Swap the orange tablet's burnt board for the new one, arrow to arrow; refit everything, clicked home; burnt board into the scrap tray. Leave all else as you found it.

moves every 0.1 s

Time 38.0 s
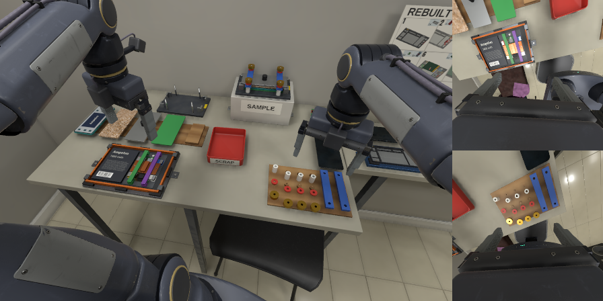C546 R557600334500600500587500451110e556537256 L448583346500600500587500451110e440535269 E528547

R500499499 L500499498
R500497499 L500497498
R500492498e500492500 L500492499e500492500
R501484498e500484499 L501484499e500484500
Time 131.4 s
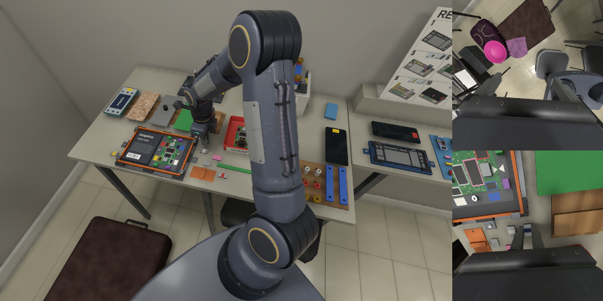C555 R483664374500600500530500595015e516548333 L373580236500600500581500558110e439532195 E464556

R477475492500499500500
R462485488500497500500
R453496485500496500500e471504496
R455503486500497500500
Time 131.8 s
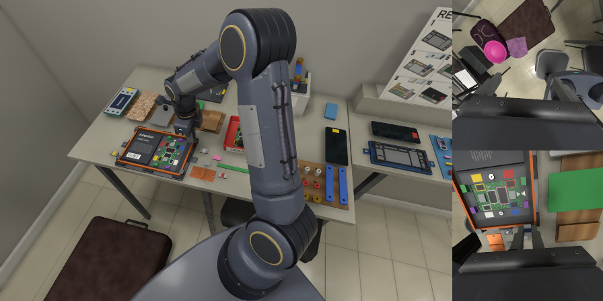C555 R469657370500600500527500596015e511546329 L373580236500600500581500558110e439532195 E464556

R468511489
R483515494
R495512497
hold
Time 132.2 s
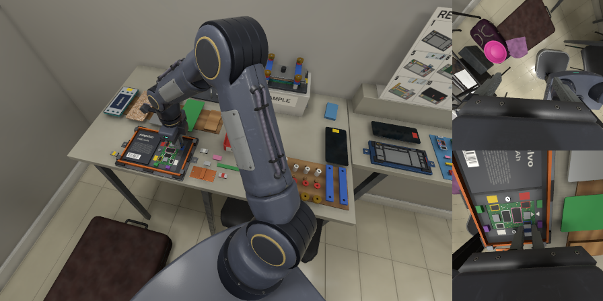C555 R460662367500600500526500597015e503550330 L373580236500600500581500558110e439532195 E464556

hold
hold
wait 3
R502499500
hold
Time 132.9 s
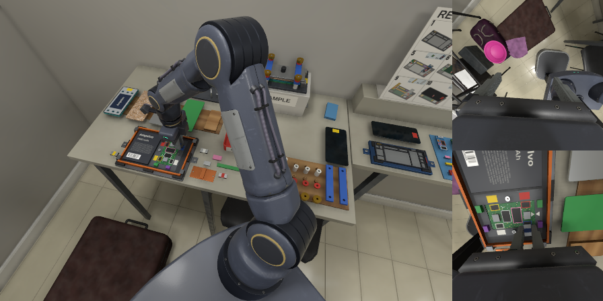C555 R460662368500600500526500597015e503549330 L373580236500600500581500558110e439532195 E464556

hold
hold
R500503500
R500505500
R501505499
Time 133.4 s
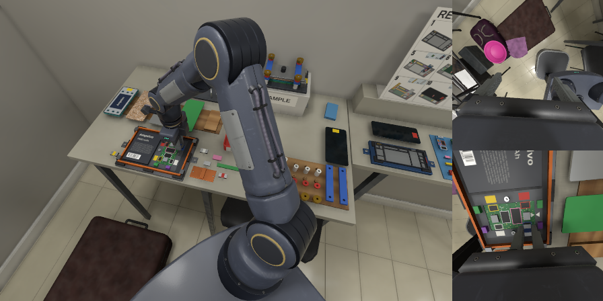C555 R460664368500600500526500597015e503550331 L373580236500600500581500558110e439532195 E464556

R501504499
R501505500
R501507500
R501509500
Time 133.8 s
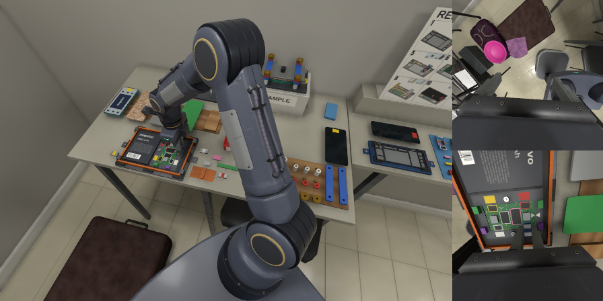C555 R460664368500600500526500597015e502551332 L373580236500600500581500558110e439532196 E464556

R501510500
R501512500
R501513500
hold
hold
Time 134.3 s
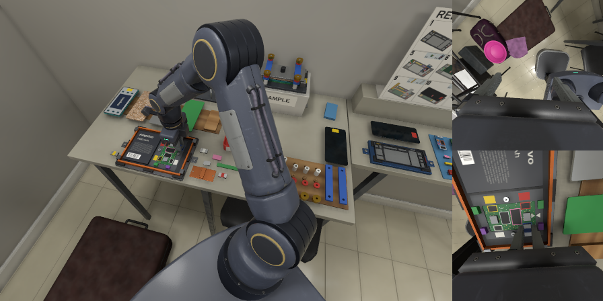C555 R459665368500600500526500597015e502551332 L373580236500600500581500558110e439532196 E464556

R501508500
R501504500
R501501500
R501499500
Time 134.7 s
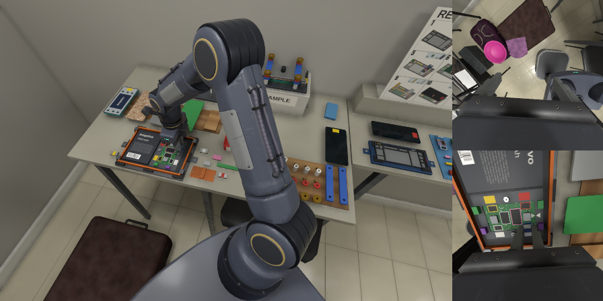C555 R460664368500600500526500597015e502551332 L373580236500600500581500558110e439532195 E464556

R501498500
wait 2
R501498500500499500510
R501498500500499500505
hold
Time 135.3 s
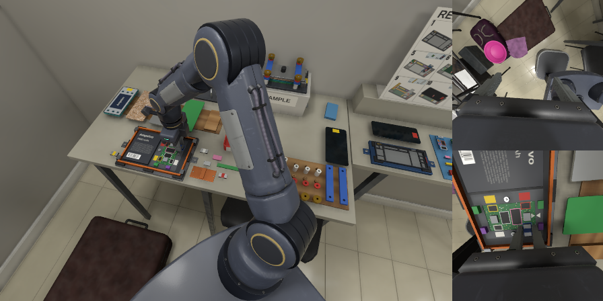C555 R460664368500600500525500597024e502551331 L373580236500600500581500558110e439532195 E464556

hold
R501498499
R501496499
R501493499
